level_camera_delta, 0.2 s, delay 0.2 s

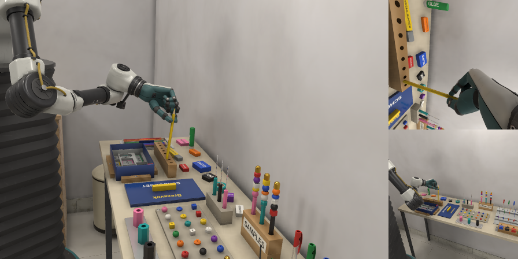R -51 309 1106, 50 50 -71, 81 2 59, 0, tips 15 37 124, 16 54 126, 7 43 68, -10 40 60, -21 40 55. Base. Camera 494, 2 29 96, 100 -5 0

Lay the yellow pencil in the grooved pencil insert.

R499489604521458541500t501510497i502488495m500500496r500501497l500501497 B500500500
